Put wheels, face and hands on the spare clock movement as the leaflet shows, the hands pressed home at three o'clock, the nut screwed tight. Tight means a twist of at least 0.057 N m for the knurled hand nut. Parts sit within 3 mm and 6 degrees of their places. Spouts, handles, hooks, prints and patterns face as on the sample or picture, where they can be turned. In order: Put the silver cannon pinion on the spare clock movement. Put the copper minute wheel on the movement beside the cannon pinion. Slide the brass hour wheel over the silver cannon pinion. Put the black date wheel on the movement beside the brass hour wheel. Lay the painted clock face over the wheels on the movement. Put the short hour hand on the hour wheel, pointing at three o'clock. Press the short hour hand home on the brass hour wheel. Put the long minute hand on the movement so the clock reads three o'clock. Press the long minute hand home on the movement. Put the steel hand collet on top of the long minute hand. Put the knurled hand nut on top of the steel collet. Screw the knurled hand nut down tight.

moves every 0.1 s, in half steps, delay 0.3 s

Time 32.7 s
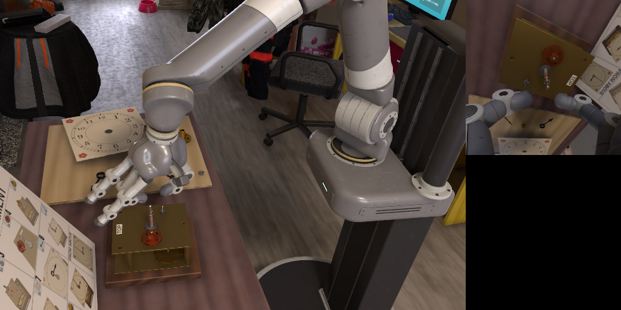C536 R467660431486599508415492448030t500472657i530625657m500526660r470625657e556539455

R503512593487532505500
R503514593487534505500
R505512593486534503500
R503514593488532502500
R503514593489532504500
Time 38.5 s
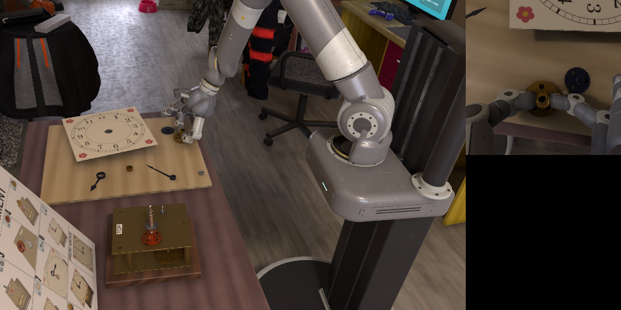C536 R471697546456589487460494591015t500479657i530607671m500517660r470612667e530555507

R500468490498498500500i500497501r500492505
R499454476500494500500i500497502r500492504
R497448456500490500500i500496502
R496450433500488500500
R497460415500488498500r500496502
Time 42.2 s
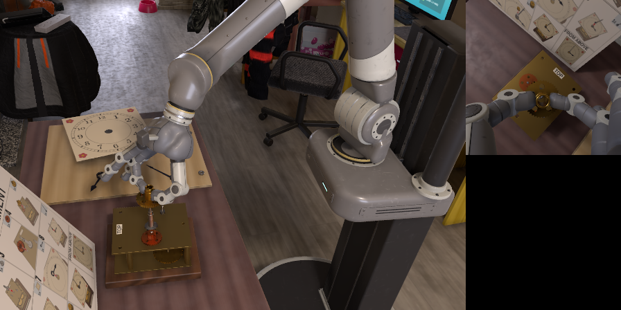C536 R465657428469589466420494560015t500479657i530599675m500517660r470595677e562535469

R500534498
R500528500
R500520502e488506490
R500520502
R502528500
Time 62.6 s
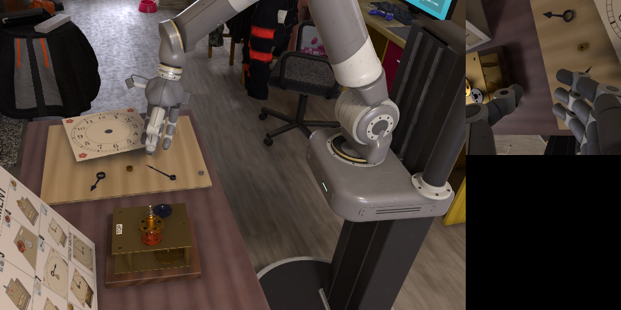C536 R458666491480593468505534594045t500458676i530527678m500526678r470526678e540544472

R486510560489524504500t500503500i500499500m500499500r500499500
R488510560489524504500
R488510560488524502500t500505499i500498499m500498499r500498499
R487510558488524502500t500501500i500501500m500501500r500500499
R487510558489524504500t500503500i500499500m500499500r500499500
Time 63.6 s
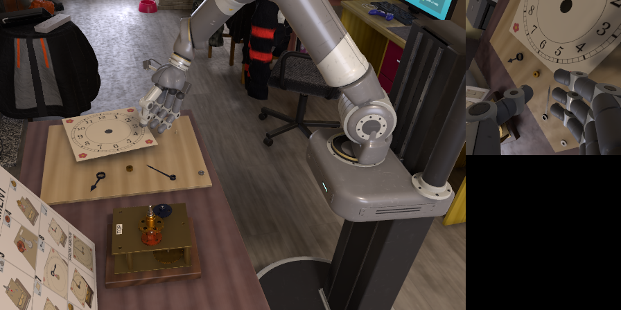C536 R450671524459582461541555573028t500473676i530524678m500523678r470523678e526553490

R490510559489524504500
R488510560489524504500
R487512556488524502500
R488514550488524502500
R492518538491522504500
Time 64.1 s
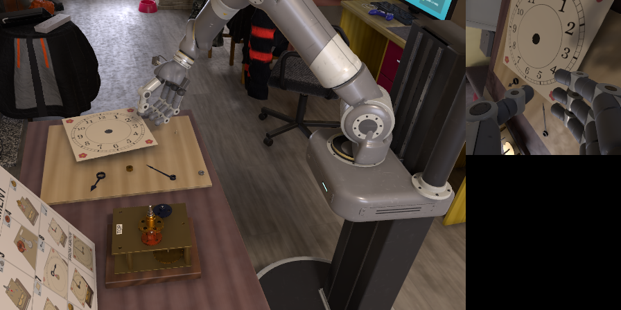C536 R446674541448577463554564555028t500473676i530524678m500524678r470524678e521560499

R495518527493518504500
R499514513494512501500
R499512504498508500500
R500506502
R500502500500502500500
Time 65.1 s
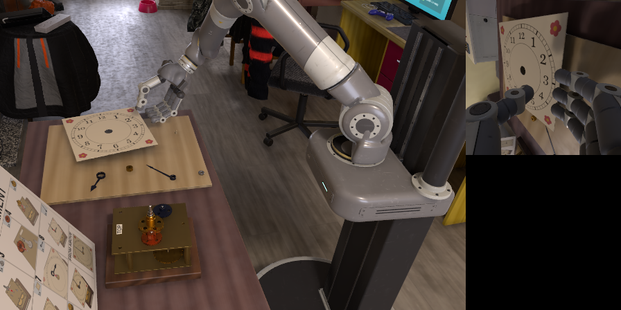C536 R443680554437571468563570532028t500473676i530525678m500524678r470524678e517568506

R499538496
R497548495
R488542490
R479526486
R470512482
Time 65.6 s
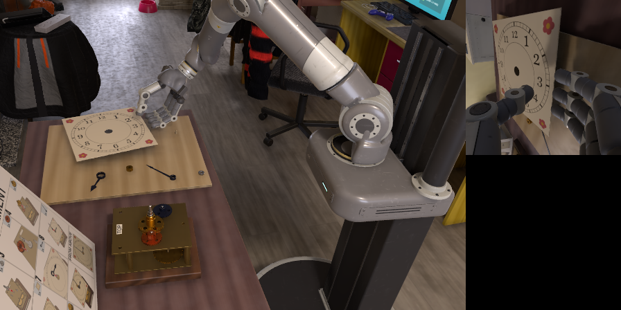C536 R443686553437571468563570532028t500473676i530525678m500524678r470524678e515570507

R468504482
R475500487
R484498491500500502500t500504500i500496500m500496500r500496500
R493498495
R498498498t500504500i500496500m500496500r500496500
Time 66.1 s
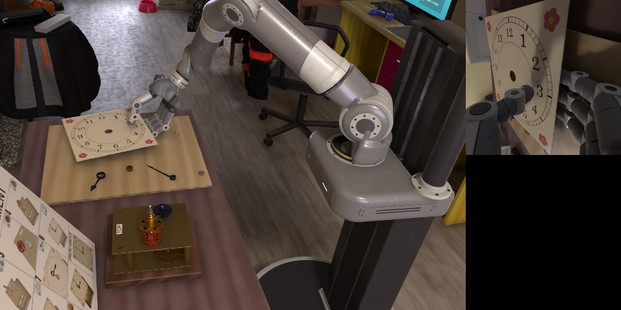C536 R436691549437571468563570532028t500473676i530525678m500524678r470524678e511575506

R500496500t500504500i500495500m500496500r500496500
R500496500t500504500m500496500r500496500
Rt500504500i500495500m500496500r500496500
R500496500t500504500i500501500m500501500r500500501
Rt500504500r500501500
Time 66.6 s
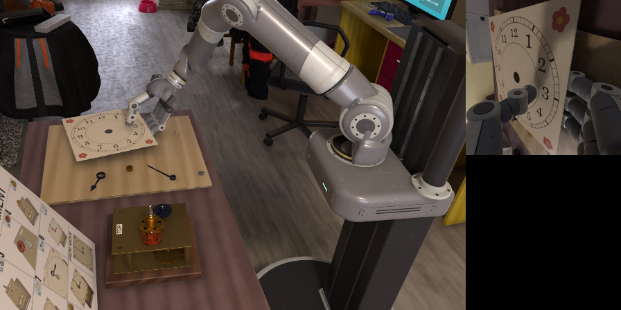C536 R435691549437571468563571532018t500478676i530519678m500519678r470519678e511575505

Rt500504500
Rt500504500
Rt500504501
Rt500504500
R500498500498500502500t500505500
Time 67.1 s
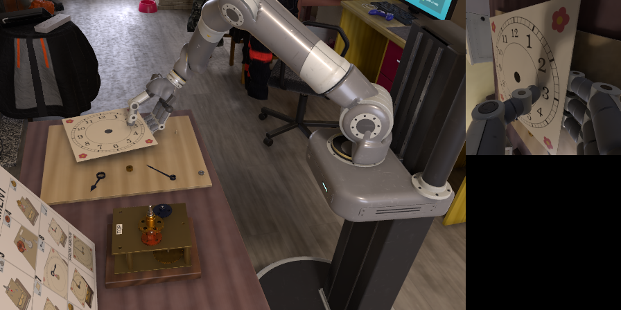C536 R435690549437571468563571532013t500484676i530520678m500520678r470520678e511575505

R500498500495500507500t500502499i500498499m500498499r500498499
R502496500493500514500t500509496i500494498m500494498r500494498
R504494501490500520500t500518490i500489496m500489496r500488496
R504492501487500525500t500524486i500485495m500485495r500485495
R505490503484500530500t500520488r500486494
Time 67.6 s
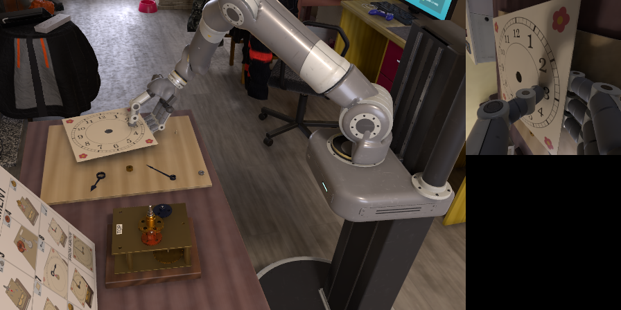C536 R435690549434567466560574531007t500489675i530519678m500520678r470519678e511575507

R505490503482500532500i500488495m500487495r500485494
R505490503482500532500t500518490i500489496e507534556
R503488504482500532500
R502488502482500532500i500491497
R503484504483500534500
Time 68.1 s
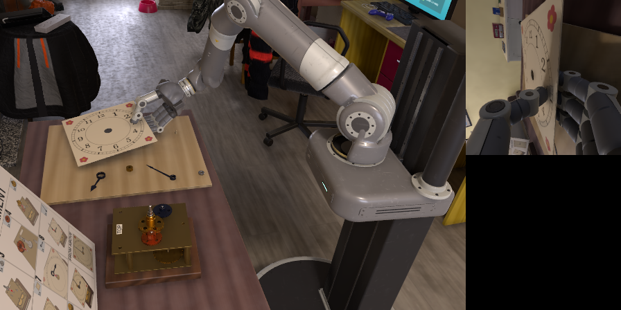C536 R435687549419543459538590520000t500496672i530513676m500514676r470516677e514579519

R503476504483500534500
R502464502480500533500
R502454500480500533500
R503442495484498532500t500521488m500489496
R506436489486494530500
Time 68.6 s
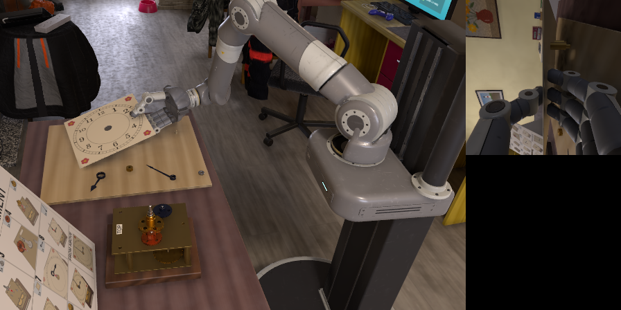C536 R435682549412510454508600505000t500494673i530513676m500514676r470516677e518589534

R509426474486488523500t500523486i500488496r500487496
R514426460489482517500
R520426447494476511500
R524428436497472507500
R526436427496468503500
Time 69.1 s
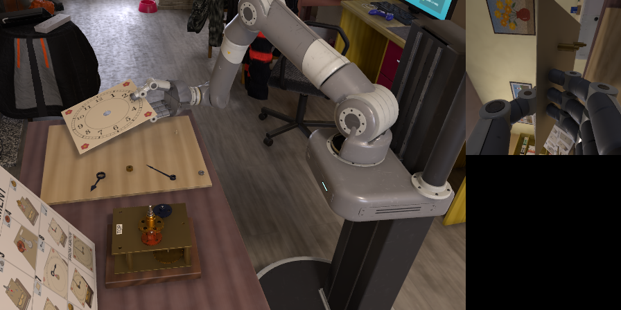C536 R437665545415483450486599491000t500492674i530515677m500515676r470515677e524590542

R524448419498464502500
R525466415499462504500
R525480413497462505500
R523490412496462503500
R522496408496462503500
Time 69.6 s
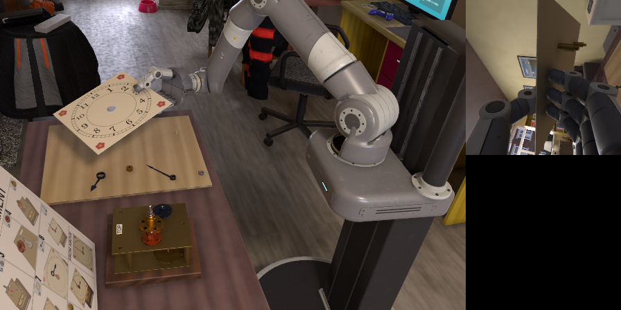C536 R444648525433481429487598486000t500492675i530515677m500515676r470515677e528578538

R521500404496462503500
R521500402496462503500
R520498400498462502500
R520500398498462500500
R518500398496464501500
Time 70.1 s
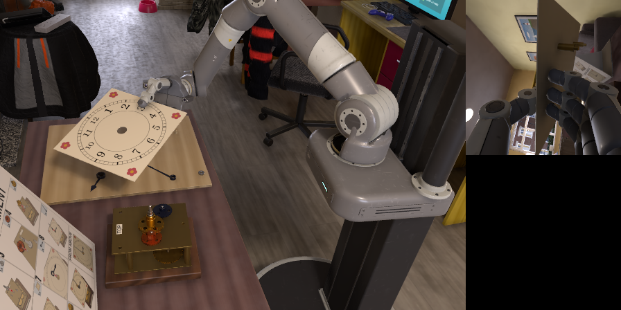C536 R451646500461480410492598482000t500492675i530515677m500515676r470515677e526578535

R517498396496464501500
R517498396496464501500e463516461
R518498398496466501500
R515498407496470501500
R514498421498474500500
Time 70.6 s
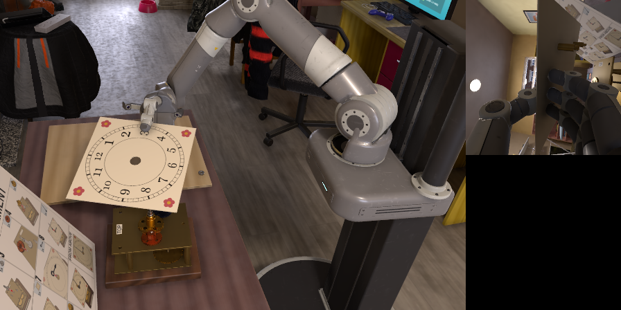C536 R457646472494480402500598480000t500492674i530515677m500515676r470515677e519580528

R509498445498482500500
R506498468496490501500
R503496485496496501500
hold
R502498498496500499500
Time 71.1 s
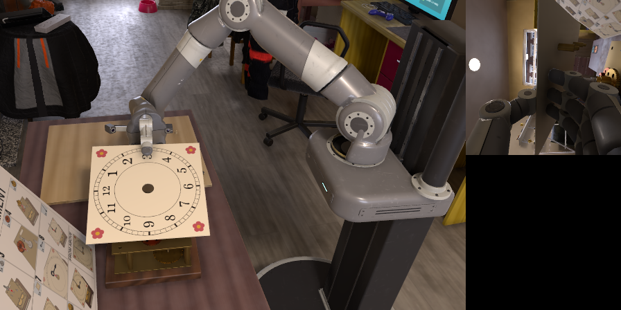C536 R461647451518481404504598481000t500492675i530515677m500515676r470515677e511583517

R502498500494500499500
hold
hold
R500504502496500499500
R498512502
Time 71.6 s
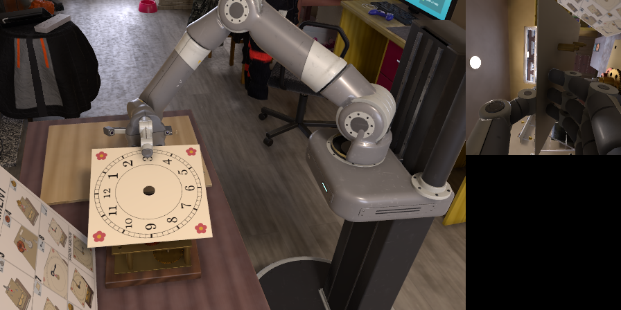C536 R461647450519480404504598480000t500492674i530515677m500515676r470515677e510584517

R499524504496498499500
R501532504
R500540502t500524485i500489496m500489497r500487495
R500542500
R500540500
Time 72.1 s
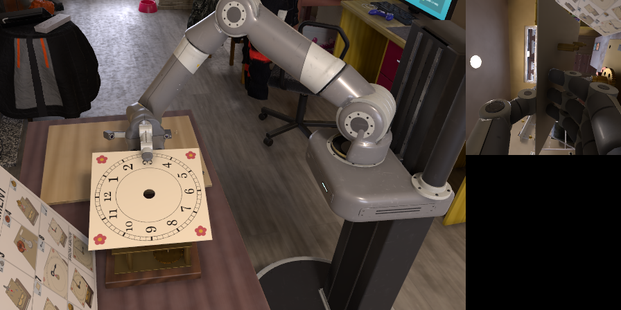C536 R461651451520479404504598480000t500492675i530515677m500515676r470515677e509587518

R500534500498500500500
R500528502500500500500
R502522502502500502500
R500516500504500501500
R500516500506500501500
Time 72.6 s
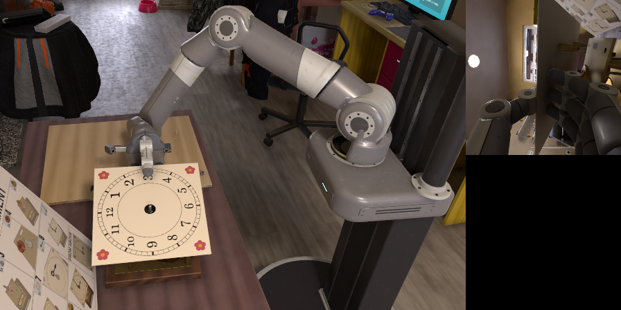C536 R461662451520480404504598480000t500492674i530515677m500515677r470515677e505596519

R500516502506500501500
R500514502504500501500
R500514500506500499500
R502514500508500498500
R502512500506500501500
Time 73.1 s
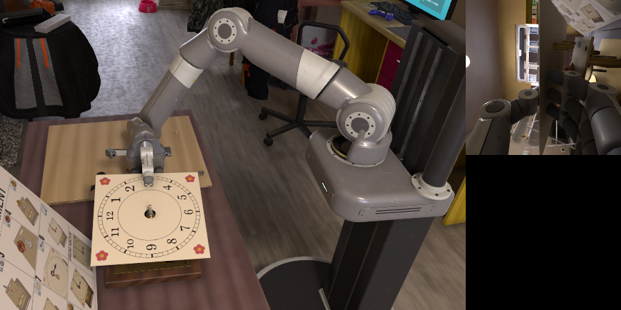C536 R461667452521486403502599487000t500493674i530513676m500514677r470515677e504597518

R502510500506500501500
R500510500506500501500
R500508498504500501500
R500506500504500501500
R500504502
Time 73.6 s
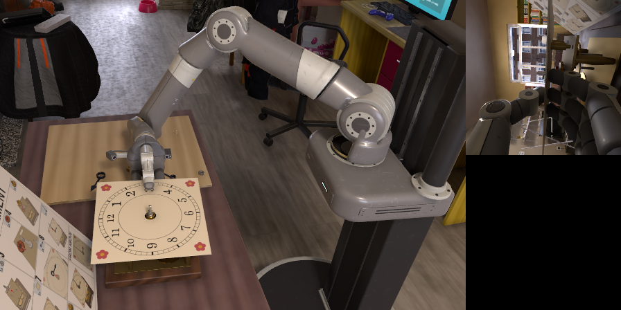C536 R461671451521493402502600493000t500495673i530513676m500514677r470515677e504596516

Rt500521487r500487494
hold
hold
R500500500500500502500t500516491i500492497m500492497r500490496
Rt500506497i500497499m500497499r500497499
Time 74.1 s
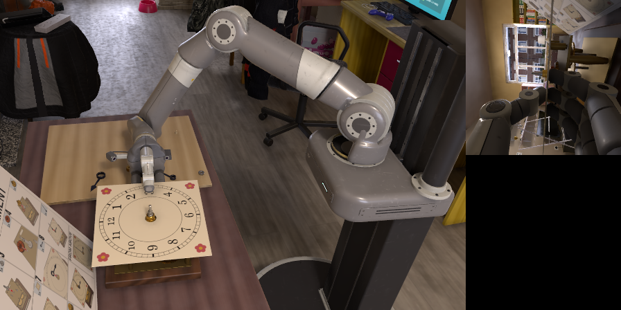C536 R461673451521496402501600496000t500495673i530514677m500514677r470514677e504595515

Rt500499500i500501500m500501500r500501500
Rt500498500i500502500m500502500r500502500
Rt500497500i500503500m500503500r500503500
Rt500496500i500503500m500504500r500504500
Rt500488501i500507500m500507500r500507500
Rt500488502i500507501m500506501r500506501
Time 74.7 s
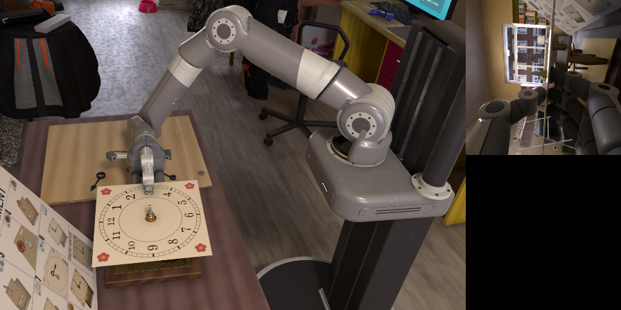C536 R461673451521496402500600496000t500493674i530516677m500516677r470516677e504595515

Rt500490502i500504501m500502501r500502501
Rt500494502i500499501m500498501r500498501
Rt500496501i500497500m500497500r500497500
R500500502
hold
